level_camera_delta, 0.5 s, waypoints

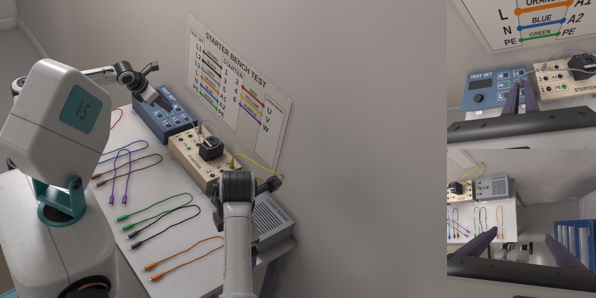R 115 904 669, 10 96 26, 39 20 -90, 128. L -94 1146 1429, 53 77 36, 56 0 -83, 13. Base. Camera 1309, 7 68 73, 100 -10 0

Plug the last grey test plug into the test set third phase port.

R500500500 L497550497507499489487 B500500500
